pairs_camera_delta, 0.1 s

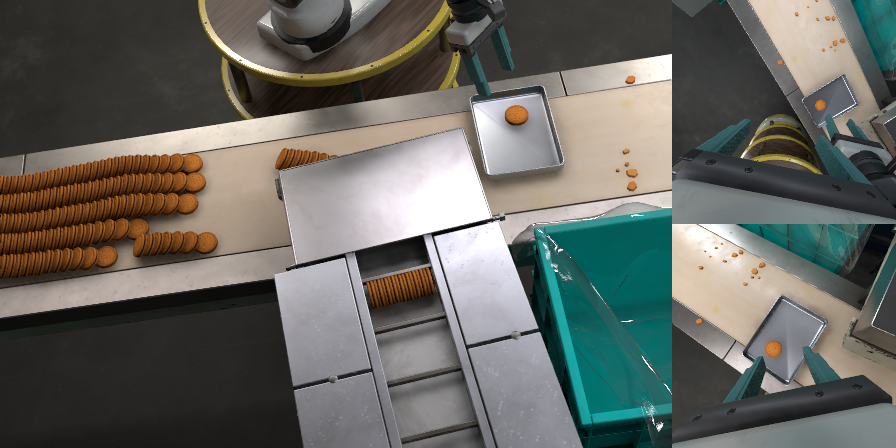R 294 -273 1769, 38 68 63, -64 69 -35, 64. L 377 -506 1679, 13 54 83, -64 69 -35, 110. Camera 2358, -13 -54 -83

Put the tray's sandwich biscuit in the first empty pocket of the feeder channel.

R: position x=+35 y=+6 z=+25 rotation rx=-0.9 ry=+1.3 rz=-0.7 | L: position x=+0 y=+0 z=+0
